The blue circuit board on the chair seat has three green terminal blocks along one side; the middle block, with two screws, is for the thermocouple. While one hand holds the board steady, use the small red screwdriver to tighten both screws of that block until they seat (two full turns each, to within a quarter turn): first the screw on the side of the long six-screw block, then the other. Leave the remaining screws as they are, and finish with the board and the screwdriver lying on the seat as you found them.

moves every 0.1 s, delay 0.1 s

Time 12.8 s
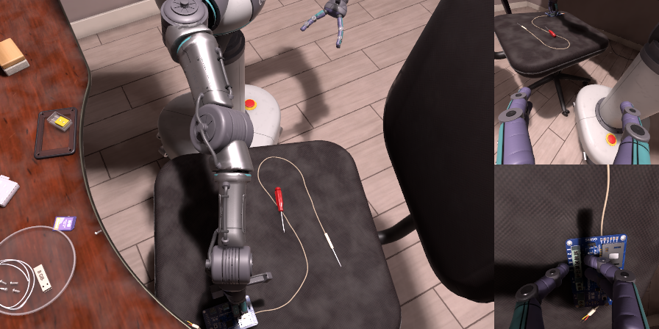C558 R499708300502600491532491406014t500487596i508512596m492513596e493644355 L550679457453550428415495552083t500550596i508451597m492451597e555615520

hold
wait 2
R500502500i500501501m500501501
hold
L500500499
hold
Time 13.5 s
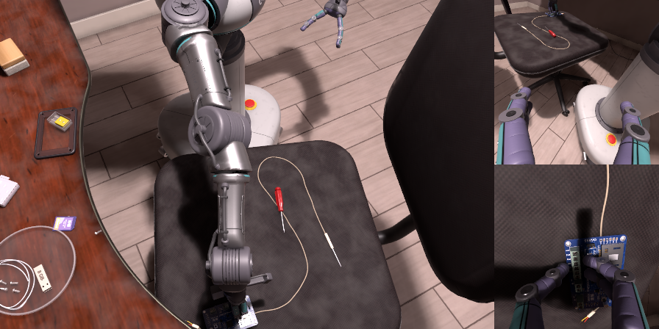C558 R499708300502600491532491406013t500487596i508512596m492512596e492645355 L550679457453550428415495552083t500550596i508451597m492451597e555615520

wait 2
Rt500503500i500498501m500498501
Rt500505500i500497501m500496501
Ri500496500
Rt500505500i500495500m500495500
Rt500499500i500495500m500495500
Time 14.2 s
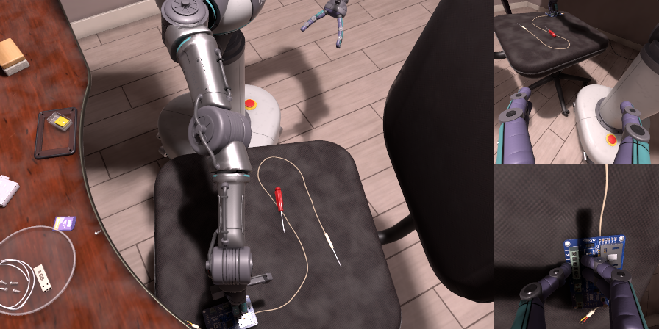C558 R499708300502600491532491406007t500490596i508508597m492509597e492645355 L550679457453550428415495552083t500550596i508451597m492451597e555615520

Rt500499500i500496500m500495500
Ri500501500m500495500
Rt500504498i500498499m500498499
Rt500510496i500494498m500495498
Rt500515493i500490495m500490495
Rt500516492i500489495m500489495
hold
R499502501
hold
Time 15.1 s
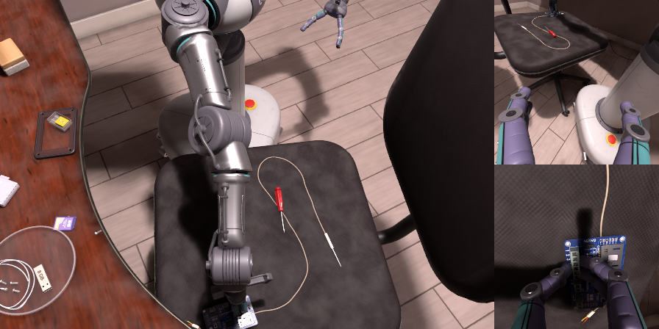C558 R499708300502600491532491406004t500491596i508507596m492507596e493645355 L550679457453550428415495552083t500550596i508451597m492451597e555615520

hold
R500492500
R500484502500499500500
R504480509500496500500
R509481517500492500500
R514487526500487500500
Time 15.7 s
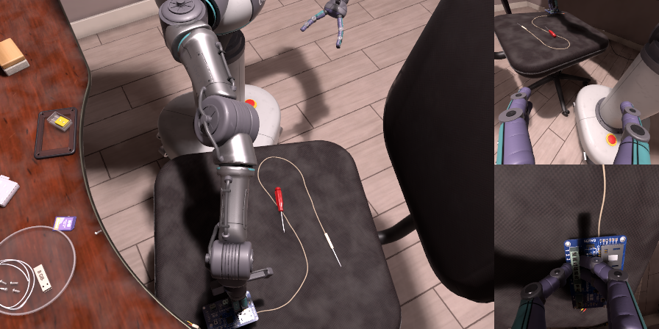C558 R501701302503600492536491407004t500491596i508507596m492506596e499632357 L550679457453550428415495552083t500550596i508451597m492451597e555615520

R517495532500484500500
R518499534500483500500
R517500535500482501500
R518500535501482501500
R518499535501482500500e511482514
